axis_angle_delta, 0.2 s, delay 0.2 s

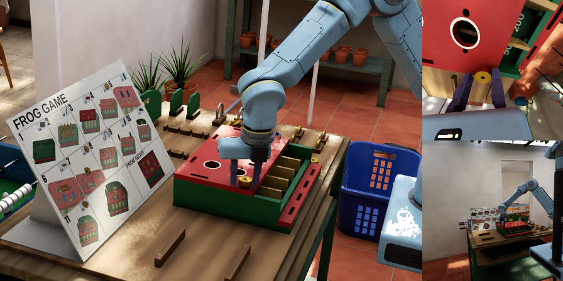R 454 314 112, 1 0 -100, -89 -46 -1, 36. Camera 147 1438 730, 31 -85 -42, -93 -36 5

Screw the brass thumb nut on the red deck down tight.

position: 1.1 -0.8 0.0; rotation: 0.00 0.00 1.00 47.3
